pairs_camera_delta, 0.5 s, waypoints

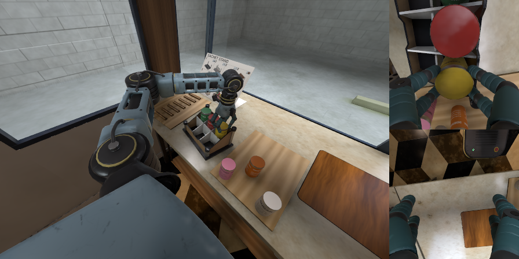R 426 291 30, 0 71 71, -57 -58 58, 112, tips 19 -66 131, 19 66 131, -19 66 131, -19 -66 131. L 132 -17 622, 0 71 70, 86 -36 36, 38, tips 19 27 130, 19 -27 130, -19 -28 131, -19 28 130. Base. Head 55 45. Camera 561, 0 -71 -71

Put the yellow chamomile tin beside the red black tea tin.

R: position x=+1 y=+0 z=+0 | L: position x=+0 y=-14 z=-21 rotation rx=+0.6 ry=+0.2 rz=-0.6 grip=+9 thumb thumb_x=+0 thumb_y=+5 thumb_z=+0 index index_x=+0 index_y=-3 index_z=+0 middle middle_x=+0 middle_y=-3 middle_z=+0 ring ring_x=+0 ring_y=+5 ring_z=+0 | base forward=+0 left=+0 turn_left=+0.0 | head pan=-0.4 tilt=+0.0
